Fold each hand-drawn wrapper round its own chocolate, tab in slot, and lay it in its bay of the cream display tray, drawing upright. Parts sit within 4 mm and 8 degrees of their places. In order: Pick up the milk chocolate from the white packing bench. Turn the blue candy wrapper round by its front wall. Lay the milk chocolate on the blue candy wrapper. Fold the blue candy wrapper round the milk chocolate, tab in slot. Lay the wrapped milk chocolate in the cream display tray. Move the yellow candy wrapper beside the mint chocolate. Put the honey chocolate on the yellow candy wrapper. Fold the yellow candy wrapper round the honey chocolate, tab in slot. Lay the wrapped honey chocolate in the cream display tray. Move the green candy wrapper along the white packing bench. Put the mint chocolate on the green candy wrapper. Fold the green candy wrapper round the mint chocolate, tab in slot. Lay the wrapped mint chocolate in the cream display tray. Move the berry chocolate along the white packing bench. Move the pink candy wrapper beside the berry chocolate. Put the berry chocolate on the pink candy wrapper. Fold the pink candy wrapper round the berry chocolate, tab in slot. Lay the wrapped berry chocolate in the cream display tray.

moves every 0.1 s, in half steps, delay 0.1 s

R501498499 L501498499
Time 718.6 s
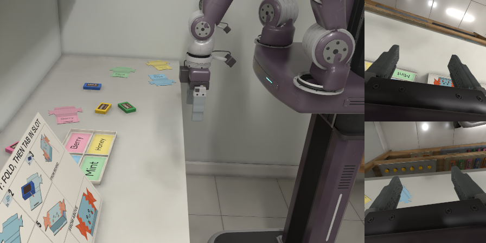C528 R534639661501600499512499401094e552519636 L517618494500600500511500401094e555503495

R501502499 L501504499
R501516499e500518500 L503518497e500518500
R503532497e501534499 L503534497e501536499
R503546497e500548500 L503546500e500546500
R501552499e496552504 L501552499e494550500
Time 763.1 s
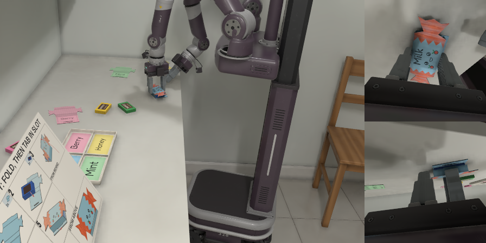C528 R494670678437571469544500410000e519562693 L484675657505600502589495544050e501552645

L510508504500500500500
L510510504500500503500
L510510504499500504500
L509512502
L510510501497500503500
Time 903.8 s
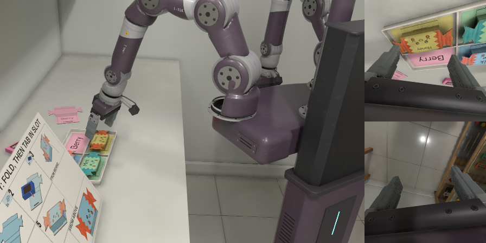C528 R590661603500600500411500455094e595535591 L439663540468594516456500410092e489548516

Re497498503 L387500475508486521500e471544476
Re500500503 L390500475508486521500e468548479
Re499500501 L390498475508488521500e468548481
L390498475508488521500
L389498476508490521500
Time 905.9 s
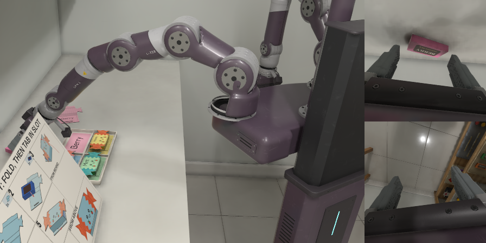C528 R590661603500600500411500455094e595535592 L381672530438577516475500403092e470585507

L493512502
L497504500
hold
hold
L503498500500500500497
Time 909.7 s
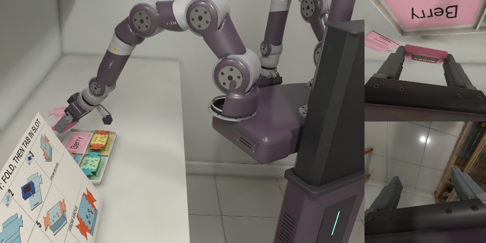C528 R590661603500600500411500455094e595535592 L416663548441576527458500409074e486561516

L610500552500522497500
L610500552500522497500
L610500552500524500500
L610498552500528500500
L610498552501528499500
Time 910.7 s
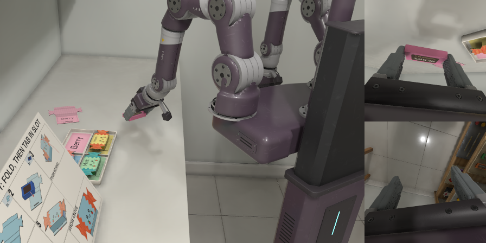C528 R590661603500600500411500455094e595535592 L469663573457577548425499434074e509553529

L598504544501530499500
L579508535501524499500
L549518521501516499500
L522526509
L507530501
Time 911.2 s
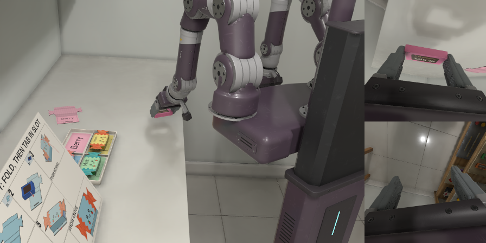C528 R590661603500600500411500455094e595535592 L494665584471577557411500454074e519554535

L503532497
L501532499
L501530499
L501522499
L500514497500500500519
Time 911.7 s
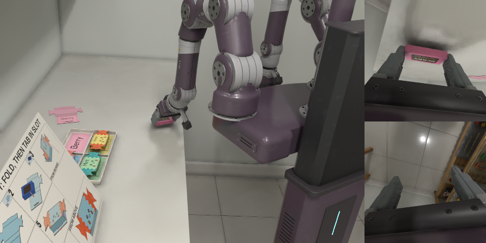C528 R590661603500600500411500455094e595535592 L495674585472577558411500455074e517562539

L500506497
hold
hold
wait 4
L501486499
L501474499
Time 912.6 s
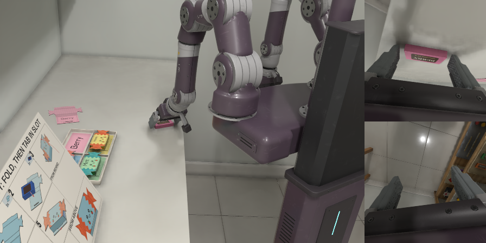C528 R590661603500600500411500455094e595535592 L494676585472577558411500455093e517564539

L498456496
L495446487497498500500
L482454464490490496500
L466472436484482491500
L454488411478476485500
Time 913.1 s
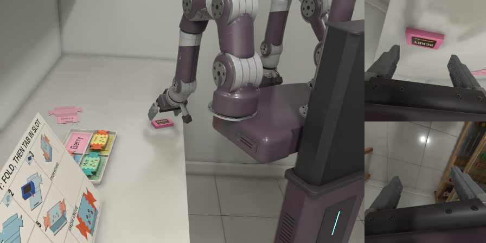C528 R590661603500600500411500455094e595535592 L494666583471577556411500454093e518554535

L449496396475472483500
L449500390474468481500
L447500389475464480500
L449498390475462480500
L449498390476462478500
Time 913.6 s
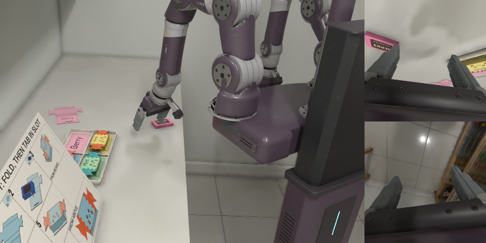C528 R590661603500600500411500455094e595535592 L480664556473591531426501433093e509545524

Re501500499 L449498390479462475500e445486463
L450498389481460474500
L449498387482460472500
L450496392485462472500
L463496414488470478500
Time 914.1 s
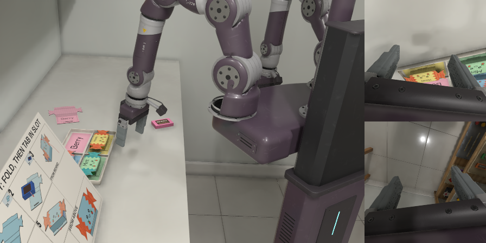C528 R590661603500600500411500455094e595535592 L468664530488599507453501412093e496542514

L475498442492478485500
L487498469
hold
hold
hold
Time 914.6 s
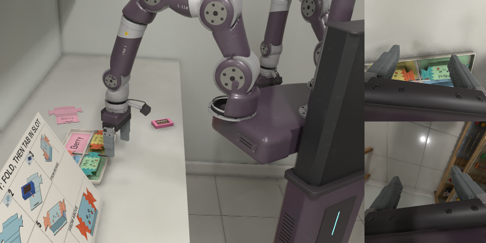C528 R590661603500600500411500455094e595535592 L461664517500600501468501405093e490544507

B503499495
B510497482
B521494464
B530491448
L502500507 B536488439
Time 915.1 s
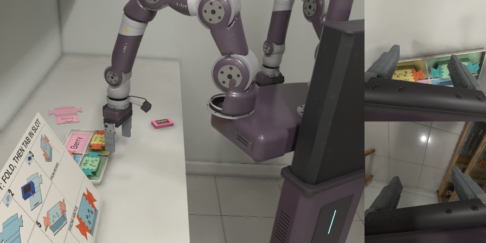C528 R594661606500600501409500459094e598535596 L461664526500600501463501407093e489544516

B536488437
B533489443
B525492456
B515496474
B508500486
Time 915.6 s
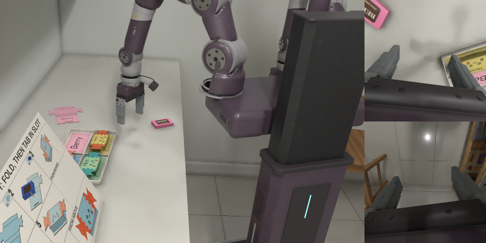C528 R610662621500600500403500477094e614535610 L465664568500600500446500416093e491544553

B511506482
B522513466
B534519449
B541522440
B542523438
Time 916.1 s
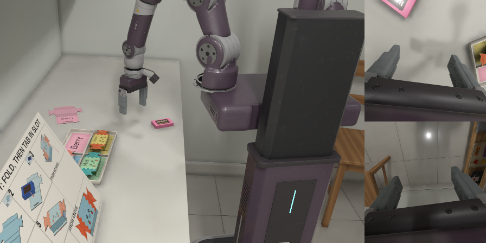C528 R616661625500600501401500489094e616535614 L465663589499600501437500423093e488544571

B538521443
B530516455
B518510472
hold
hold
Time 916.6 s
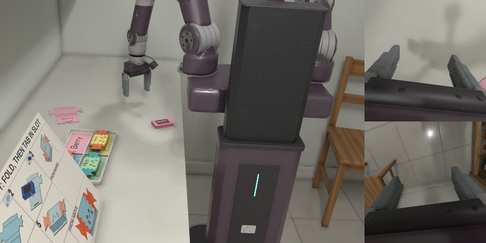C528 R619661634500600500400500506094e619535622 L465664625500600500424500435093e485543602

hold
hold
hold
hold
hold
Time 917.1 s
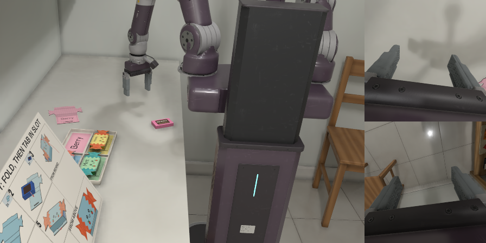C528 R620661634500600500400500507094e619535622 L466664626500600500424500435093e485544603

hold
hold
hold
L484500496500502500500
L464500492500506500500
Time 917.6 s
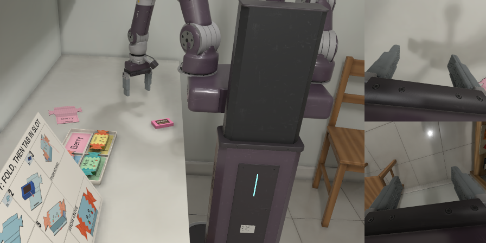C528 R620661634500600500400500507094e619535622 L466664626500600500424500435093e485544603

L437500486500510500500
L416500482500512500500
L403502478500514500500
L397502479500514503500
L396502477500514503500
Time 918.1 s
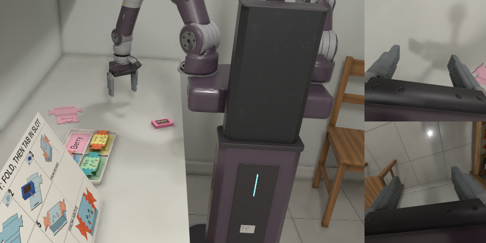C528 R620661634500600500400500507094e619535622 L451664623501600500419501441093e475547599

L397502476499514501500
L399502477499514501500
L397502479500516503500
L397502479500516503500
L397502479500514503500
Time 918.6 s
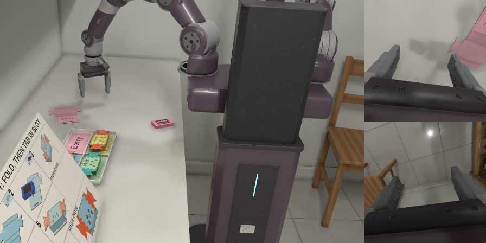C528 R620661634500600500400500507094e619535622 L422666617501600500411501453093e462557594

L400502479500514503500
L409506481500514503500
L434518486500510503500
L463530490
L484530496
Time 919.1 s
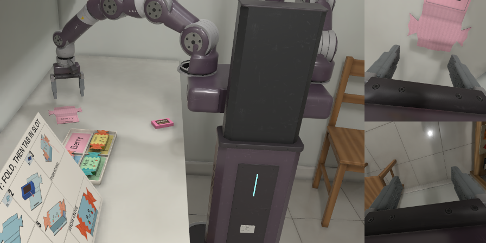C528 R620661634500600500400500507094e619535622 L398668613501600500407501464093e451572590

L496522499
L501510499
L501504499500500500500
L501498499
hold
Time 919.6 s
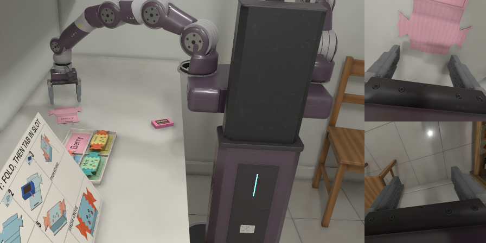C528 R620661634500600500400500507094e619535622 L396673612500600500406500465093e450578590

hold
hold
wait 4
L501502496
L501506496
L498508496
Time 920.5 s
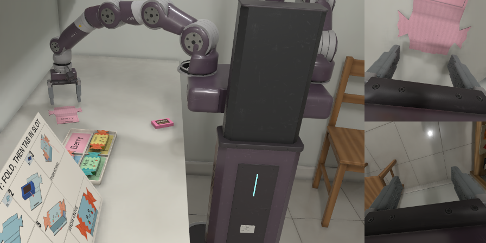C528 R620661634500600500400500507094e619535622 L396673612500600500406500465093e449578590

L498508496
L500510494500502500500
L498508496
L500508497
L500508497
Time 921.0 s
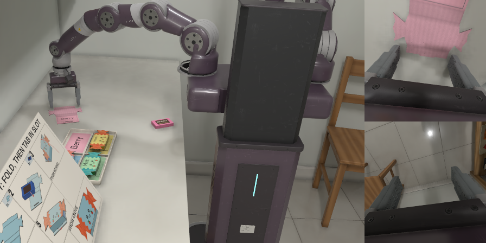C528 R620661634500600500400500507094e619535622 L395676611500600500406500466093e449581590

L501508499
L501508499
L503508497
L501498499
hold
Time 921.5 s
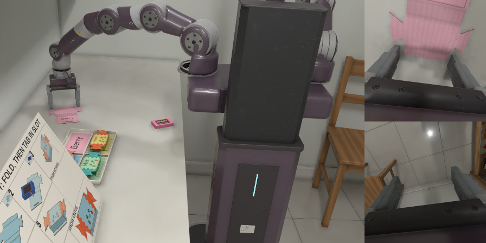C528 R620661634500600500400500507094e619535622 L395678611500600500406500466092e449583590

hold
hold
hold
hold
L504498498500500500476
hold
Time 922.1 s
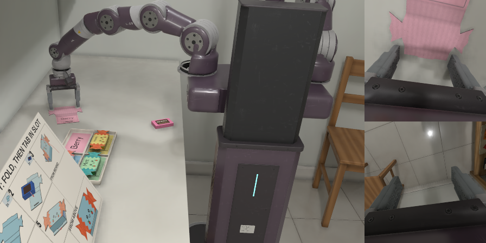C528 R620661634500600500400500507094e619535622 L395678611500600500406500466092e449583590

hold
L503496497
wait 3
L501498499
hold
hold
L501484499
L501470499
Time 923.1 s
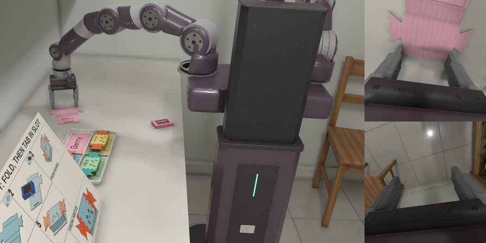C528 R620661634500600500400500507094e619535622 L395678611500600500406500466079e449583590

L503450500
L513442504
L537450515500498500500
L565468527500496500500
L588484537501496499500
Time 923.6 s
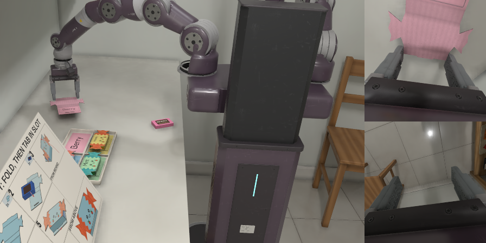C528 R620661634500600500400500507094e619535622 L396669612499600500406499465079e451572590

L602492545500496497500
L608498548500494497500
L609498547500494497500
L609498547501494499500
L608498548
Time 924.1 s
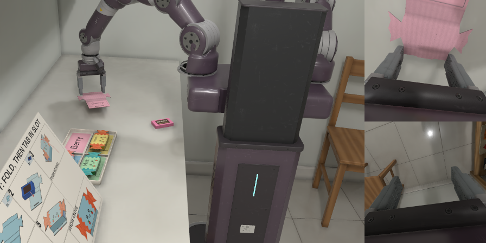C528 R620661634500600500400500507094e619535622 L423666624500600500408500461079e463558598

L608500548500496500500
L610500549499494499500
L611500548500494497500
L609500547501494499500
L608498548501494499500
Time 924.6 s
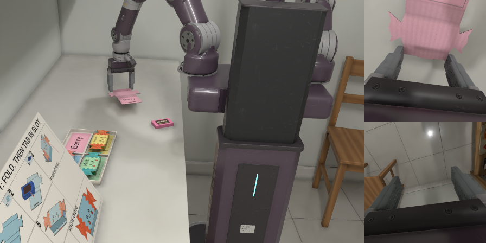C528 R620661634500600500400500507094e619535622 L451666637499600499410499456079e478552608

L604498547501496499500
L584500536501496499500
L556500525
L529500513
L512498505
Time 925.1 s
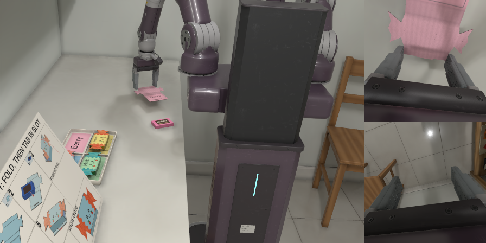C528 R620661634500600500400500507094e619535622 L473667647499600500412499453079e491550615

L503498500
hold
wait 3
L499500499
hold
hold
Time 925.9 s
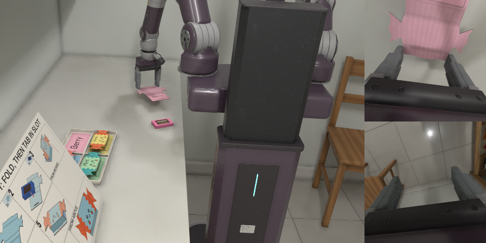C528 R620661634500600500400500507094e619535622 L475667648500600500412500453079e492550615

hold
B500499503
B499497510
B498494522
B497491534
B497488545
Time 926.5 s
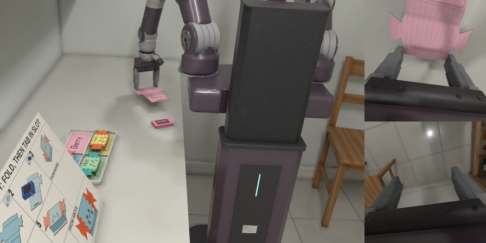C528 R618661635500600500400500504094e618535623 L472667644500600500413500450079e491550613

B496486555
B495483563
B495481570
B495480576
B494479581
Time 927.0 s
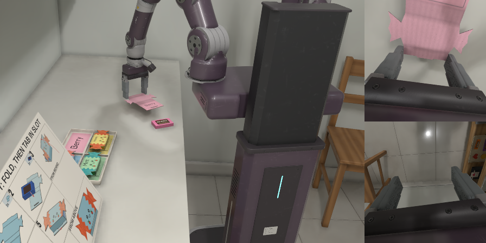C528 R607661642500600500401500484094e609535630 L463667621500600500425500434079e487550594

B494478583
B494478582
B495479580
B495480576
B495481571
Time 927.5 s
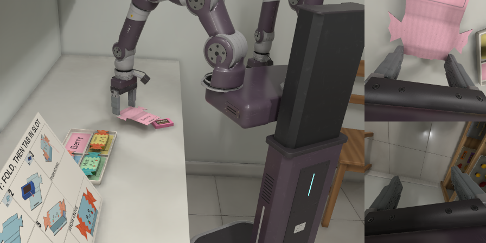C528 R591661647500600500409500458094e595535636 L457667589500600500445500416079e488550566

B495483564
B495485556
B496488545
B497491535
B499494523
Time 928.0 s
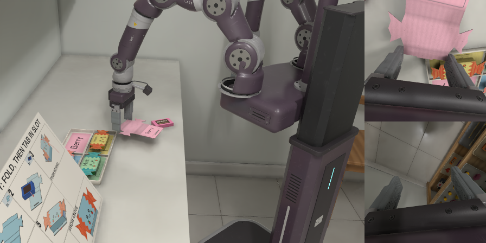C528 R576661647500600500422500437094e583535638 L460667558500600500467500406079e494550546

B499497511
B500499507
B502500513
B504501525
B505502537
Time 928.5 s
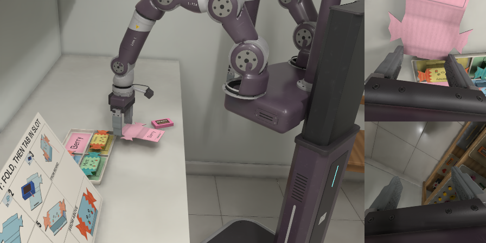C528 R571661647500600500426500433094e579535638 L461667551500600500473500404079e496550541

B506502548
B507502558
B508503566
B510504572
B510504577
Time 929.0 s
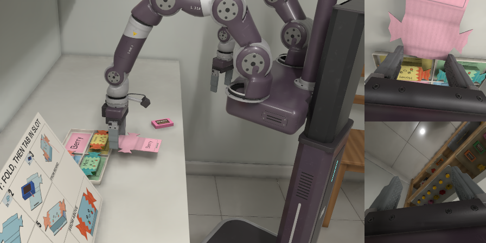C528 R551661642500600500439500421094e560535634 L459667528500600500491500400079e495550524

B510503581
B510503583
B511504582
B510504579
B510503574
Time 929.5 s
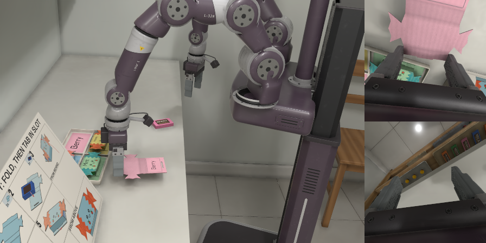C528 R521661626500600500464500407094e532535622 L466667491500600500519500402079e501550498

B509503568
B508503561
B506502552
B505502542
B504501531
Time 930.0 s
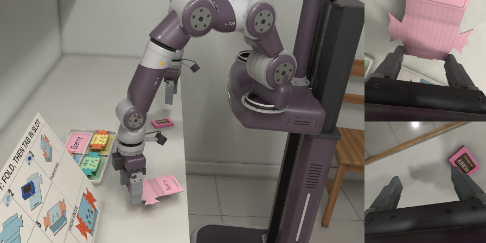C528 R502661609500600500486500401094e513535606 L477667465500600500540500408079e512550478

B503501518
hold
hold
hold
hold
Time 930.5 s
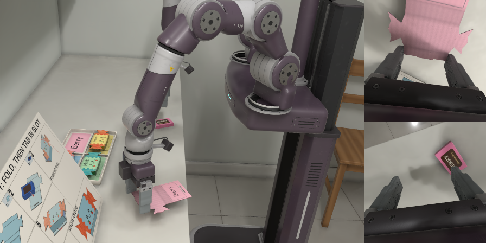C528 R496661602500600500493500400094e508535601 L483667456500600500547500412079e515550474

hold
R499504486500486500494 L499496537500510500500
R500508467500470500481 L496494572500522500500
R501516443500446500500 L495494596500530500500
R500524429500432500495 L494496604501532501500
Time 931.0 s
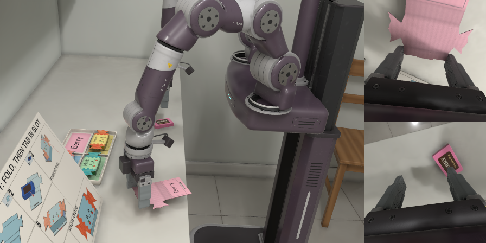C528 R496662599500600500503500400075e507536598 L482667463500600499541499409079e514549478

R502532436500440500500 L493498608503532500500
R502538456499460501500 L493500608503532500500
R505538480499480501500 L493498608501532499500
R504530496 L495498609501534499500
R504516501 L495498609503534500500
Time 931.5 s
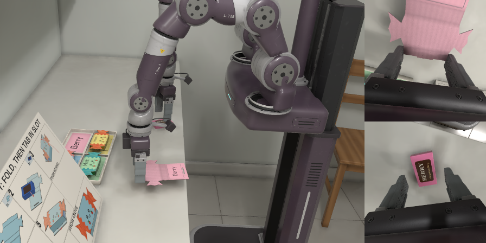C528 R495670586500600500544500410070e503544587 L480666490500600499513499401079e511547495

L495500609503532500500
L493500608501532501500
L493500608501532501500
L494498606503532500500
L494498601503530500500
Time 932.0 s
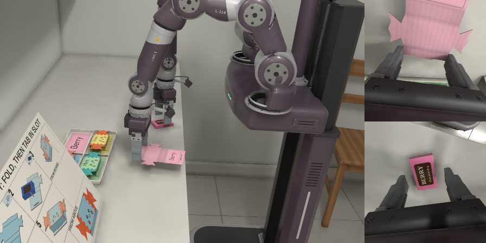C528 R495672586500600500545500410070e503546587 L479667515500600499487499401079e511548513

L495498579503524500500
L497500554503518500500
L500500527
L502500510
hold
